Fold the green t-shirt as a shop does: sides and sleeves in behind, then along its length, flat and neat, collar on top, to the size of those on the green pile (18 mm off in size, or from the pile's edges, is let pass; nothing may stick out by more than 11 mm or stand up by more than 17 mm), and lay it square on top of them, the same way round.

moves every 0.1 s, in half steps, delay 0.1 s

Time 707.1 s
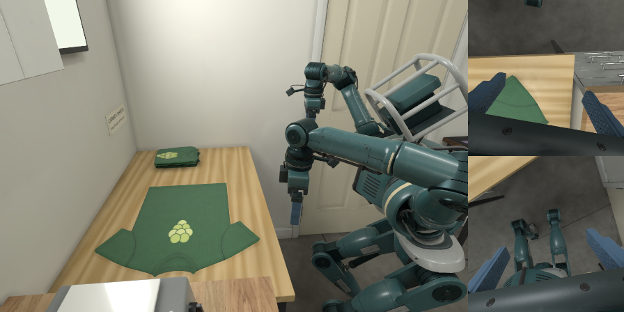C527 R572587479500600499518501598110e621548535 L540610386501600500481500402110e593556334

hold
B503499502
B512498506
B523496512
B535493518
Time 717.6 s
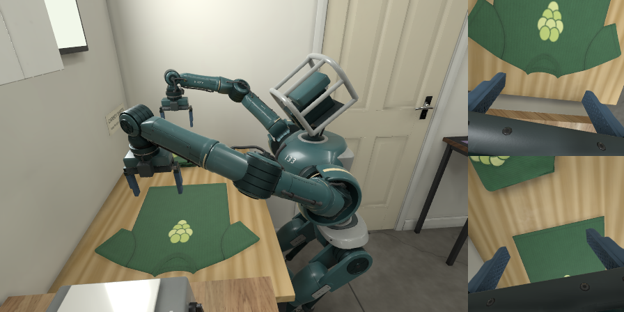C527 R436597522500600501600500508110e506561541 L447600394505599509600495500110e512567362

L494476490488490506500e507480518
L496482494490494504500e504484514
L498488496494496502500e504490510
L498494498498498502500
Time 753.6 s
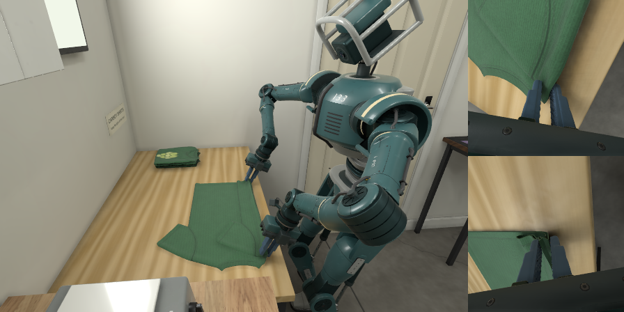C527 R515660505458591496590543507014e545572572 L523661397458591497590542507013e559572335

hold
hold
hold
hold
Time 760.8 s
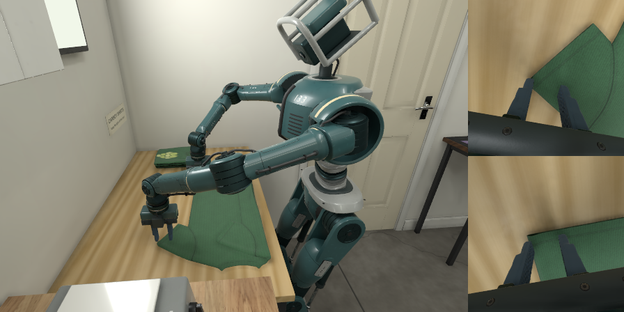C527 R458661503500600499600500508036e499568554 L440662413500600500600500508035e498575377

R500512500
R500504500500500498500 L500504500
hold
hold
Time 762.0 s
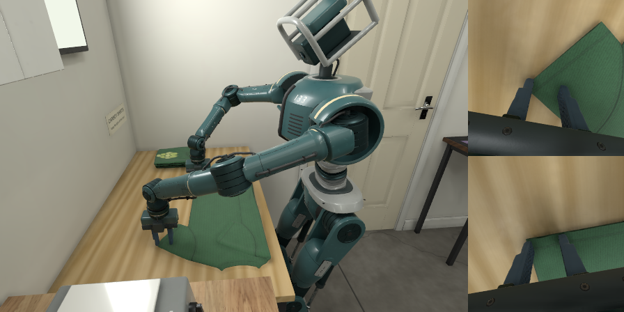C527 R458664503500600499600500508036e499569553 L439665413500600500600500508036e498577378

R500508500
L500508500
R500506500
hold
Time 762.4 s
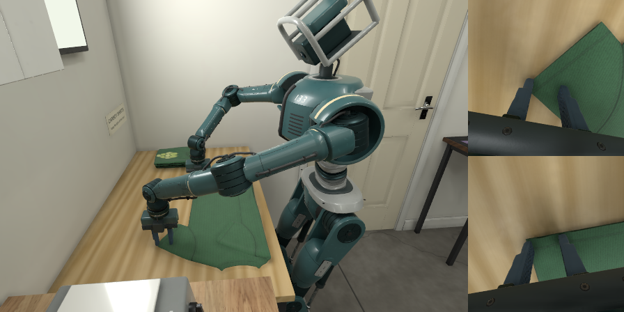C527 R458664503500600500600500508036e498569553 L439665413500600500600500508036e498577378

hold
hold
R500506500500500500493 L500508500500500500494
R502506500 L502508500
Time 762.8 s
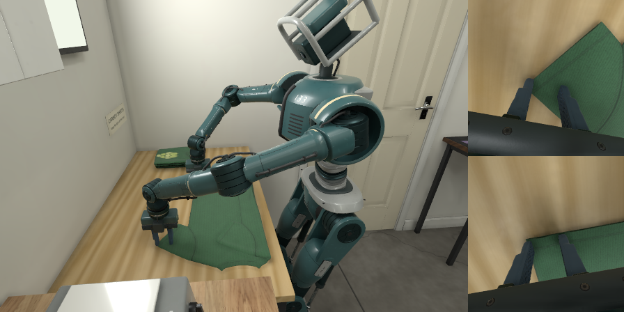C527 R458664503500600500600500508035e498569553 L439665413500600500600500508035e498577378

R504506500500500500497 L504506500500500500496
R506506502 L506508500
R506508502500500500495 L506508500500500500496
R508506502
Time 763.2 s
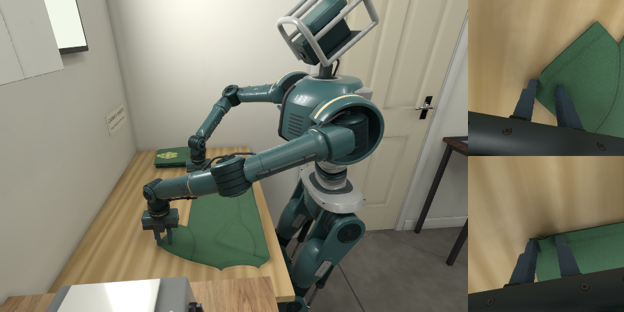C527 R459664503500600500600500508023e499569553 L440665413500600500600500508023e498577378

R506506502500500500496 L506506500500500500496
R506508502 L508508500
R506508502500500500496 L506508500500500500496
R508506502 L506508500
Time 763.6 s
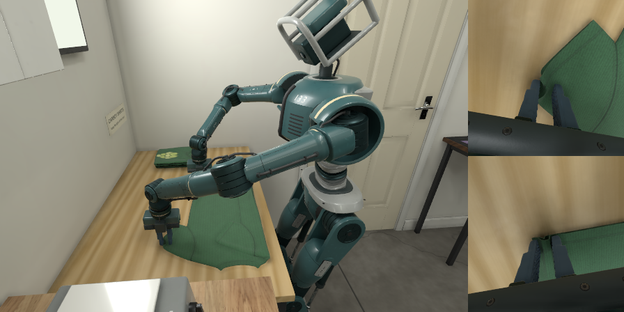C527 R460664503500600500600500508015e499569554 L441665413499600500600501508015e498577376

R506508502500500498496 L506508500500500500496
R506508502 L508508500
R506508500500500500497 L508508500498500498497
R508506502 L508508500
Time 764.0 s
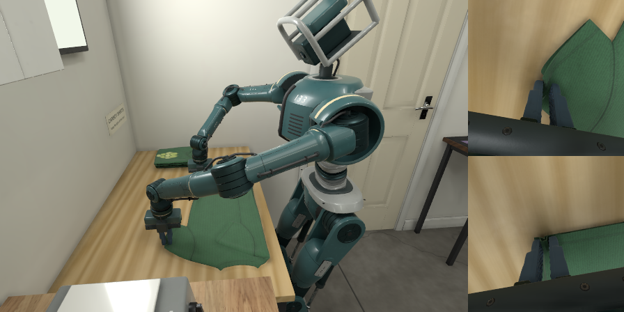C527 R461664503500600500600500508007e499569554 L442665413499600500600501508007e499576375

R508508502500500498497 L506508500500500498497
L508508500
R506506500 L506508500500500500500
hold
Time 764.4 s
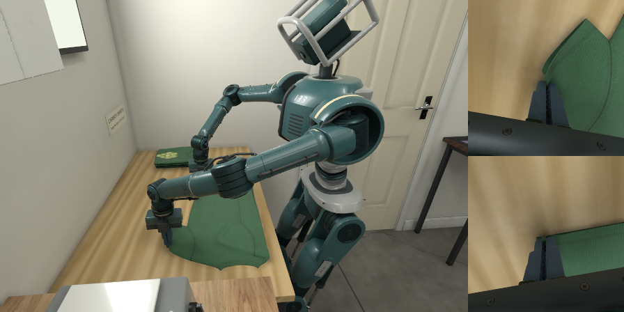C527 R462664503500600500600500508003e500569555 L443665413499600500600501508003e499576375

R504508502
R502508502500500500490
hold
hold
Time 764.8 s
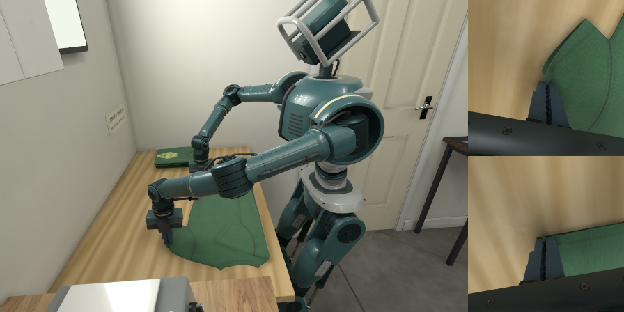C527 R462664503500600500600500508003e500569555 L443665413499600500600501508003e499576375

hold
hold
hold
hold
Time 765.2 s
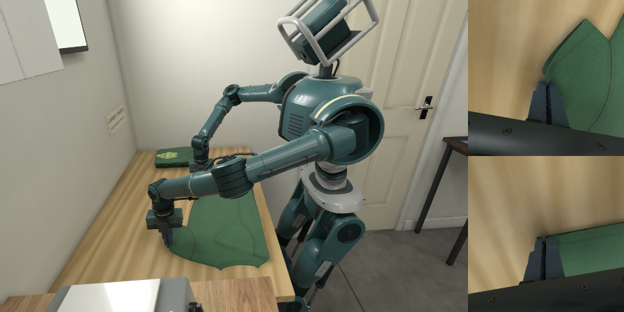C527 R462664503500600500600500508003e500569555 L443665413499600500600501508003e499576375

R504506502 L504504498500502498500
R504506502500502500500 L504500498
R502504502 L504492500
R504502502 L504484500
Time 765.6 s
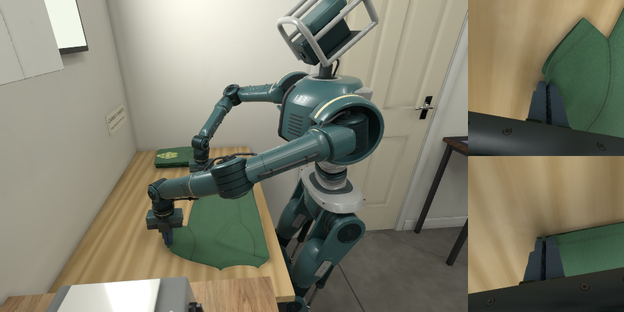C527 R462664503499600500600501508003e500569555 L443665413500600500600500507003e499576374

R504500502500500502500 L504476500500500502500
R502496500500500504500 L506472502500500504500
R502494500500500506500 L510468502500500506500
R502492500500500506500 L514464502
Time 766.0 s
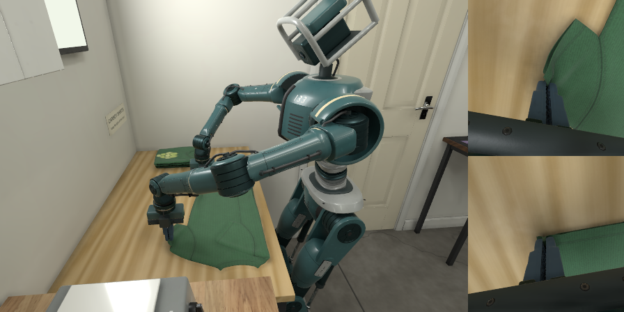C527 R463663503498600500600502508003e500569556 L445659413498600500600502507003e499572371

R504492500498500506500 L518464501498500504500
R506492500498500504500 L522464501498500506500
R506494502500502504500 L526466503
R506494500500500506500 L528466503500500504500
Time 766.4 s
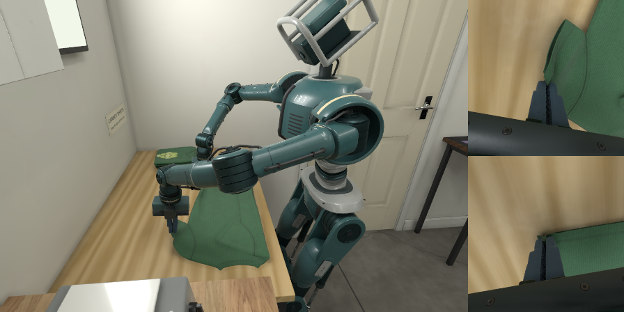C527 R463661503494600499600506508003e502567558 L449651414493600499600507507003e501566365

R506494500500500506500 L532470503500500506500
R508492502500500506500 L536472503500500506500
R508494502500500506500 L538474503500500504500
R508494500498500506500 L540478503500500504500
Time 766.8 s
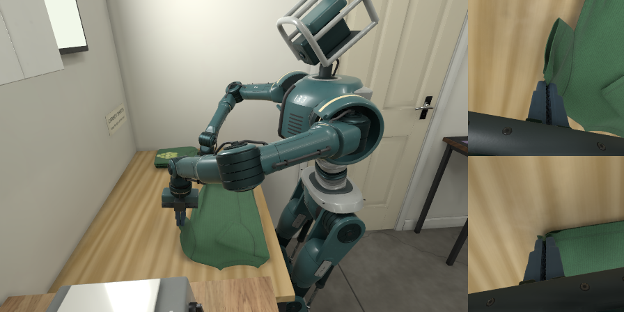C527 R465660503489599499599511507003e503567560 L456645414489599499599511507003e503561359

R508494500 L542480503498500504500
R508496502500500506500 L544482503498500504500
R510496500500500506500 L546484505500500504500
R510496500500500506500 L548488504500500504500
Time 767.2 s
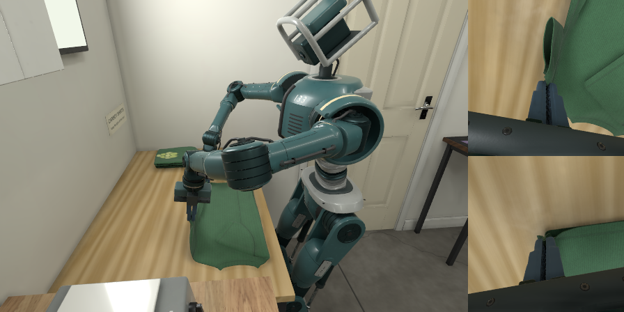C527 R467659503485599499599515507003e505566562 L465640415485599499599515507003e506557354

R508496500500500506500 L548492502498500506500
R510498502500500506500 L548494502498500506500e510490488
R510500502500500506500 L548498504500500504500e508488490
R510498502498500506500 L550500504500500504500e508494490
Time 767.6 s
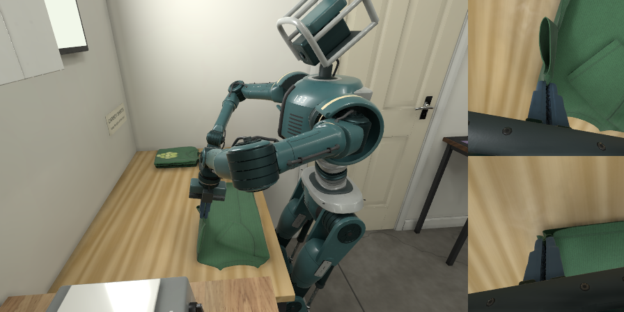C527 R469658503481598499598519507003e506566564 L476638415481598498598519507003e509555350

R510500500498500504500 L548504504500500504500
R510502500500500504500 L548508504498500506500
R508500502500500506500 L546510503
R510500502500500506500 L546512503500500504500
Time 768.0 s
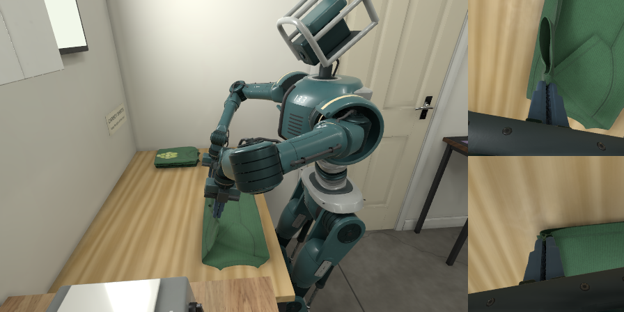C527 R471658503478597498597523507003e508567565 L486639416477597498597523507003e510555349

R510502500500500506500 L544516503500500506500
R510502500500500506500 L542520503498500506500
R508502502498500506500 L538522503498500504500
R506502502498500506500 L536524503500500504500
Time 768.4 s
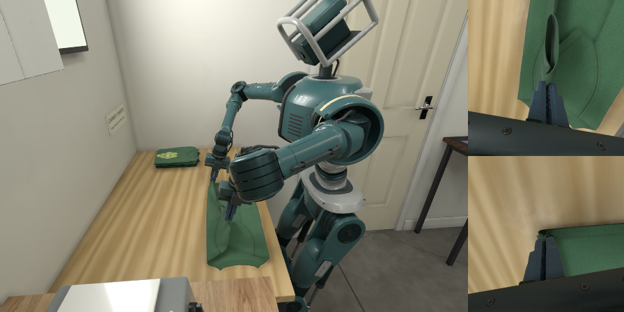C527 R473658504473596498596527507003e509567566 L496643417474596498596526507003e510559348

R506504500500500506500 L534526503500500506500
R506504500500500506500 L530528501498500506500
R506504500 L526530501498500506500e492526514
R506504500500500504500 L524532501500500506500
